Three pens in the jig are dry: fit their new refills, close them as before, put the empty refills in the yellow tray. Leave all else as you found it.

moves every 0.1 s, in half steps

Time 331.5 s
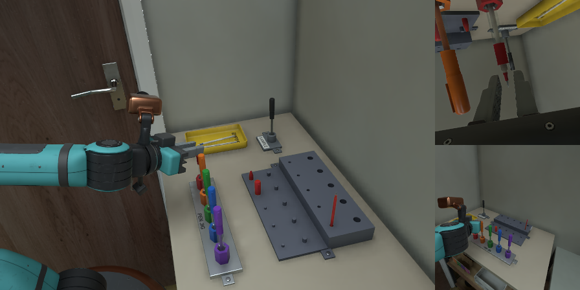C534 R480613421566534567429499570018

R500500500500500500488
hold
hold
hold
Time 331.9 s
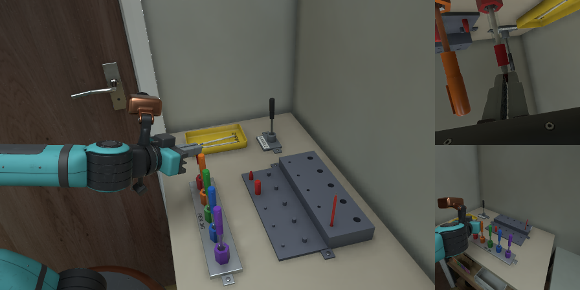C534 R480614421566534567429499570005

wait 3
R503500500
hold
R504500499
R503500500
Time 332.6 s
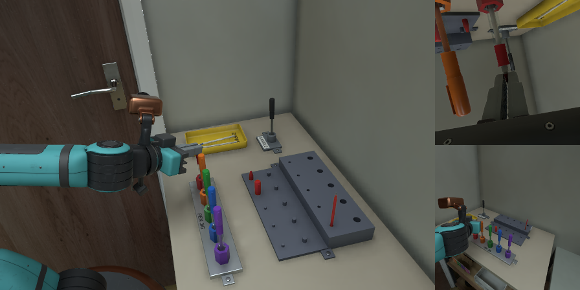C534 R480614421566534567429499570005

hold
hold
R503488500
R503472500
R500440500
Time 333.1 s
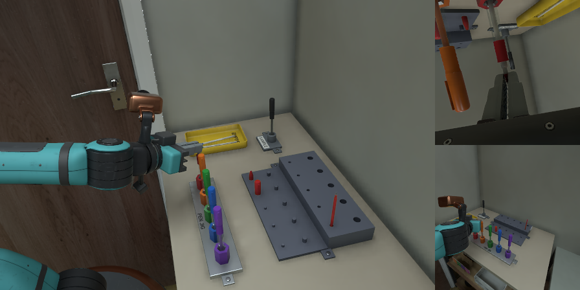C534 R480611421566534567429499570005

R500412500
R500382500
R500364500
R501360502498498501500
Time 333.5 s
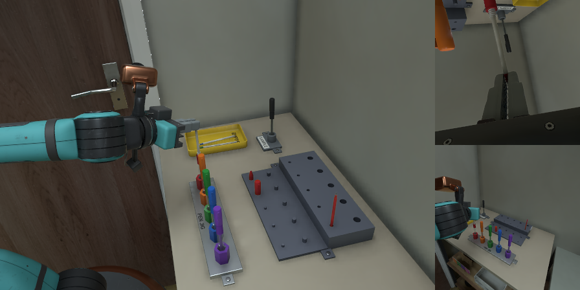C534 R480597421566534567429499570005

R499372506495492503500
R500408514491482509500
R499446523485470513500
R498482528480462517500
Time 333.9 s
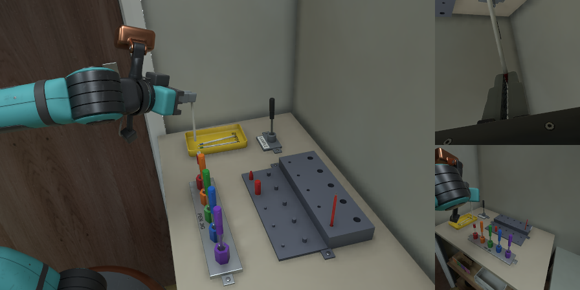C534 R480580423557541571422500563004

R498504531477458516500
R496516532474456516500
R497522534473456514500
R497524534472454513500
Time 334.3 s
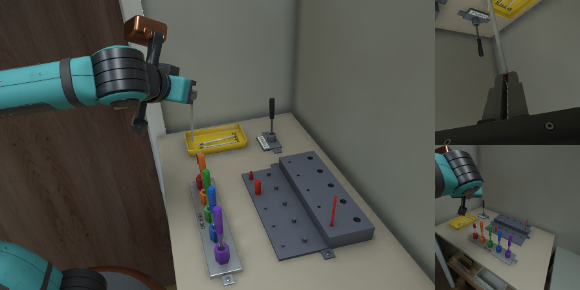C534 R480582428539553575411500546004

R497524534472454513500
R494522533471454511500
R494524533471456508500
R494524533470456506500
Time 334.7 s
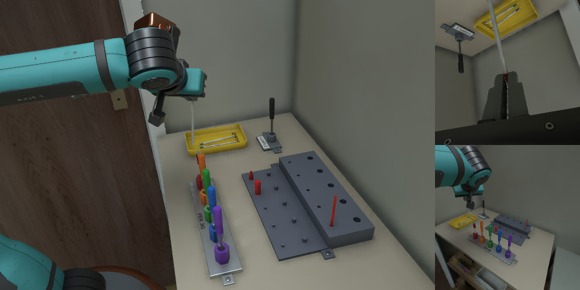C534 R479586434516568572402500521004

R496524532471456504500
R496522532471456504500
R494522533470456502500
R494522533468456500500
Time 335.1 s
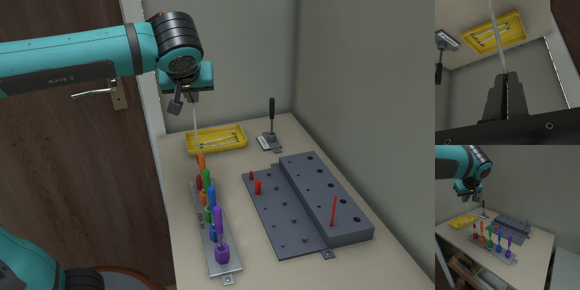C534 R479590439499579562400500498004

R494522533469456498500
R494522533470456496500
R494522533471456494500
R493522532473456493500
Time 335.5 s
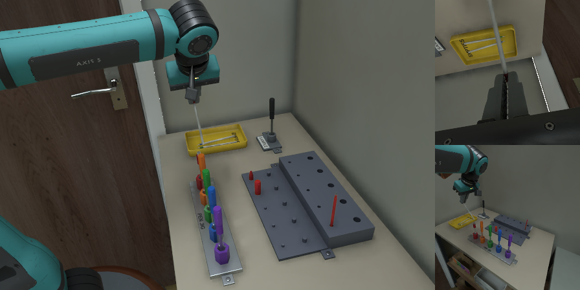C534 R478594444488588546403500474004

R493522532471456491500
R493522532472456488500
R494522533474456487500
R494522533474456484500
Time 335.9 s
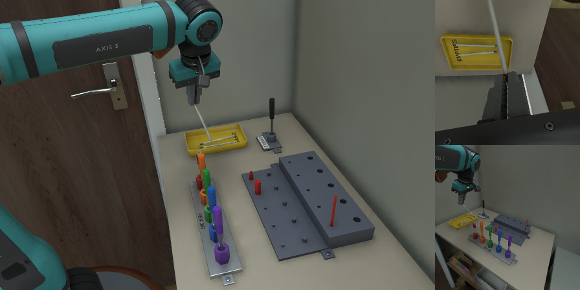C534 R477597449485594531411500455004

R494522533474456484500
R494520533476456483500
R493522532477456482500
R493522532478456479500
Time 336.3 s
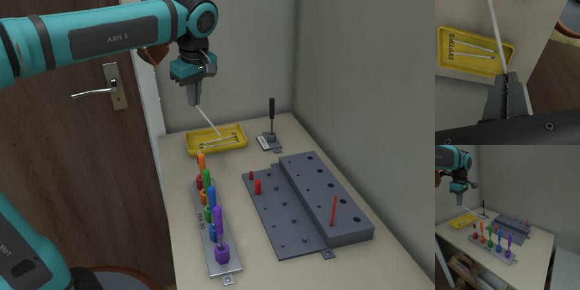C534 R477601454488598515424500435004

R493522532479456478500
R494522533481456477500
R494522533481456477500
R494522533484456474500
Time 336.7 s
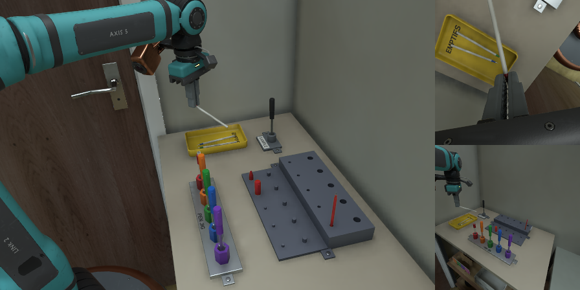C534 R476605459498600502442500419004

R493522532484456474500
R493522532487456472500
R493524532487456472500
R493532532489456471500
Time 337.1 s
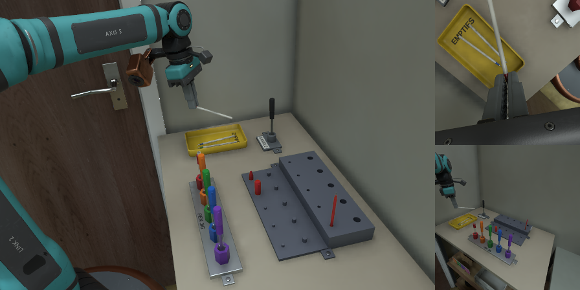C534 R476609464513599495463500407004

R495544531492458471500
R497570527494464475500
R495588521498470480500
R496588512
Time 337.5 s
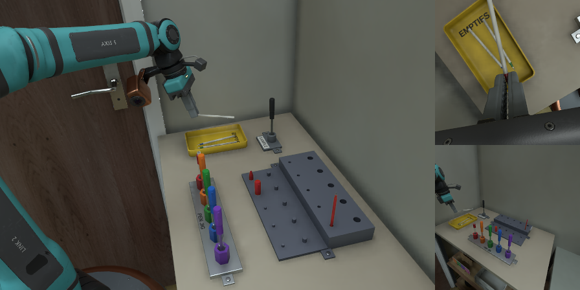C534 R475620469529596495484500401004

R496570505
R498542501500496497500
hold
hold
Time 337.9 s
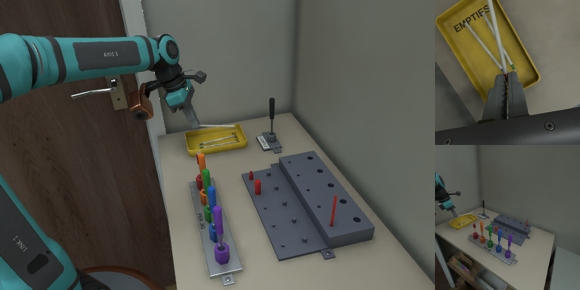C534 R475627470531595496487500401004

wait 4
R496496498
hold
hold
R497500500500496500500
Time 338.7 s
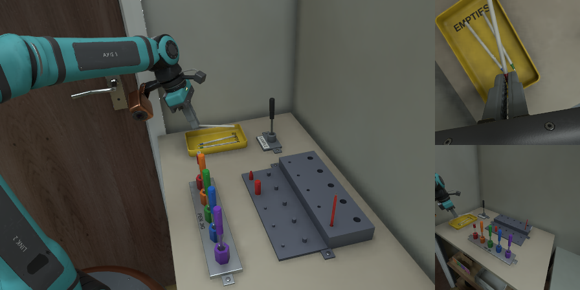C534 R475627470531595496487500401004

R496506505500490500500
R495514513500480500500
R493522525500470500500
R490528531500460500500
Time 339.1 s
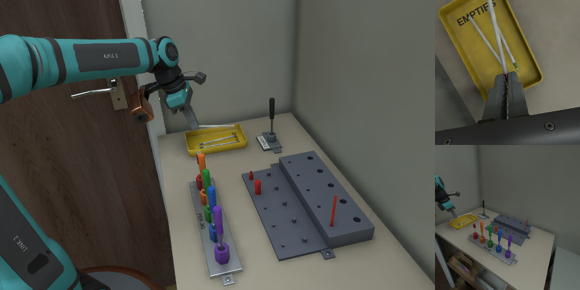C534 R474629471531595498493500400004

R489532537500454500500
R490536531500458500500
R491540526500466500500
R494548516500478500500
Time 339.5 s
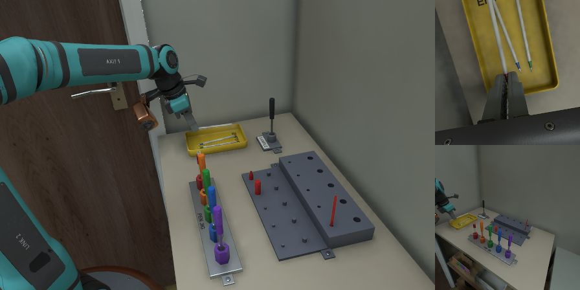C534 R473634476531595505516500401004

R496554508
R497550502
R497540500501498502510
hold
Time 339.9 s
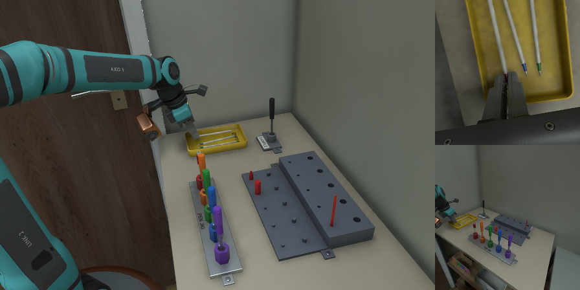C534 R473643478530595507523500403009

R498512497
hold
hold
hold
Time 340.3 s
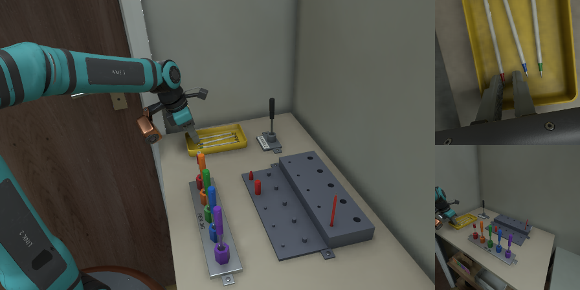C534 R473645478529595507523500403014

hold
hold
R499482498
R500464497
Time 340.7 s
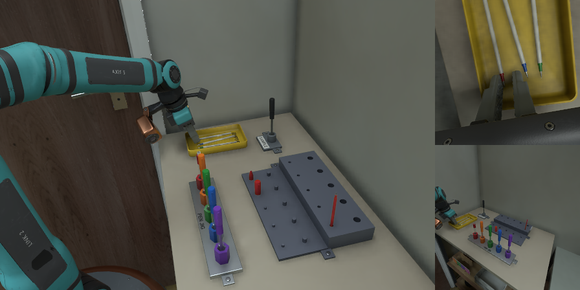C534 R473644478529595507523500403014

R503432493500502500500
R510408486500506500504
R524394465499516506500
R540390442499526508500
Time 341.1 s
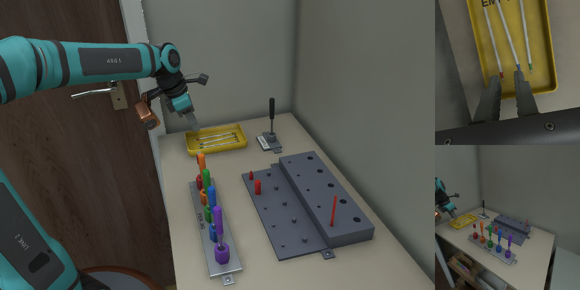C534 R475631476529596506519500402018

R554392424499534513500
R562396411498538514500
R566398406499542516500
R570404401499544516500
